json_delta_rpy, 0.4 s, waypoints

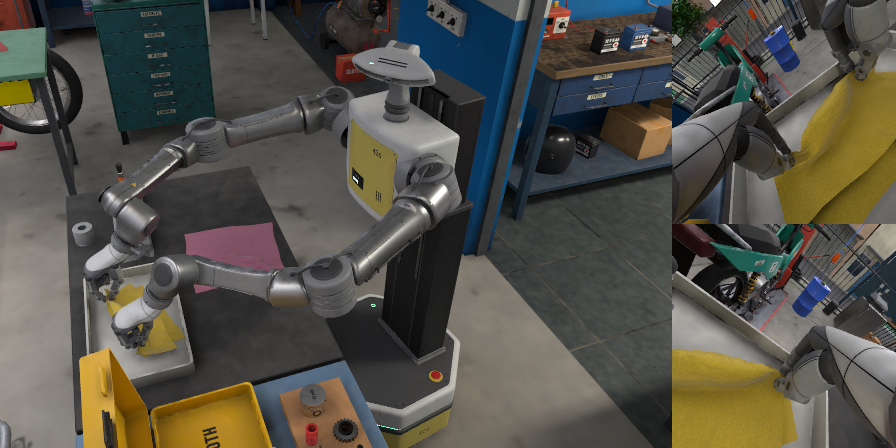R 841 -85 38, 0 0 -100, 98 -17 0, 0, tips 18 45 132, 18 61 134, 7 48 68, -12 47 60. L 822 94 31, 0 -1 -100, -98 18 0, 0, tips 17 -42 134, 18 -58 135, 7 -49 68, -11 -46 60. Base. Camera 930 1114 1108, -42 -67 -61, -86 51 3

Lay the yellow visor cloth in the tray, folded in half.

{"right": {"position": {"x": -0.3, "y": -1.4, "z": -1.0}, "rotation": {"roll": -0.1, "pitch": 0.2, "yaw": 9.4}, "thumb": {"thumb_x": 1.0, "thumb_y": 14.2, "thumb_z": -5.9}, "index": {"index_x": 2.3, "index_y": -16.3, "index_z": -6.6}, "middle": {"middle_x": -0.1, "middle_y": -0.1, "middle_z": -0.1}, "ring": {"ring_x": 0.0, "ring_y": 0.1, "ring_z": 0.0}}, "left": {"position": {"x": -3.7, "y": -1.8, "z": 0.1}, "rotation": {"roll": 0.0, "pitch": -0.2, "yaw": 7.7}, "grip": 0.01, "thumb": {"thumb_x": 1.1, "thumb_y": -17.8, "thumb_z": -7.1}, "index": {"index_x": 3.0, "index_y": 17.1, "index_z": -7.3}, "middle": {"middle_x": 0.0, "middle_y": -0.1, "middle_z": 0.0}, "ring": {"ring_x": 0.0, "ring_y": 0.0, "ring_z": -0.1}}}
